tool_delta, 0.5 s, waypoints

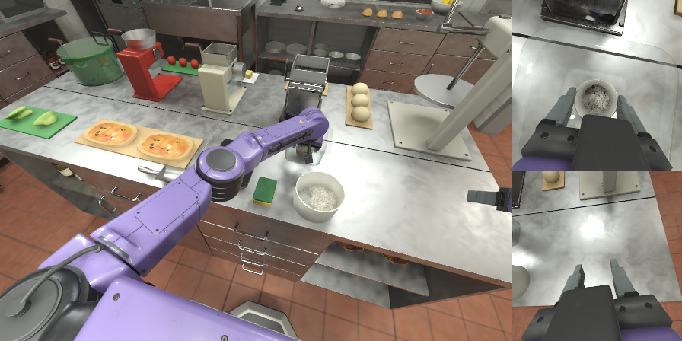R 556 426 254, 12 79 60, 98 0 -20, 50. L 195 570 577, 14 89 44, 96 0 -29, 75. Camera 614, 0 78 62, 100 0 0

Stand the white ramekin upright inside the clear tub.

R500501499499500500500 L504501493500500499511
